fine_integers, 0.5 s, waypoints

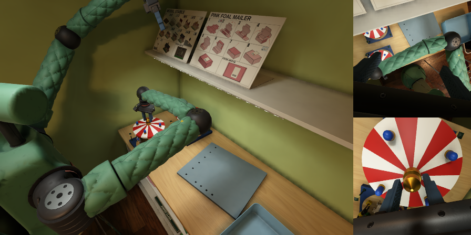R 710 160 233, 0 0 -100, -29 96 0, 39. L 739 -26 830, 12 -33 -94, -71 -69 15, 110. Base. Camera 88 -685 968, 60 55 -58, 66 -75 -4
71028,16033,23308,-4529,31082,2,3925,73910,-2634,83000,26448,-10725,3532,11000,0,0,0

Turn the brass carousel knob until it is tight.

71035,16043,23274,-14498,27905,1,2125,73914,-2678,82996,26453,-10729,3527,11000,5,3,0
